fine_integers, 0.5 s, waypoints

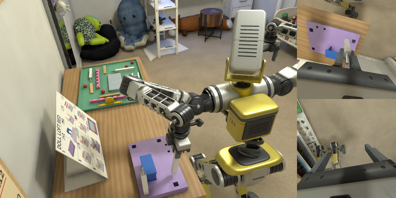R 320 -338 221, 0 0 -100, 0 -100 0, 110. L -151 374 196, 11 6 -99, -99 0 -11, 19. Base. Camera -722 574 913, 79 -15 -60, -24 -97 -8
31994,-33825,22058,31414,-22,20,11000,-15097,37430,19644,-21330,21362,-547,1881,0,0,0

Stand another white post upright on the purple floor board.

32029,-33825,22045,31414,-16,7,11000,-15077,37458,19677,-21339,21370,-537,983,-5563,2,6
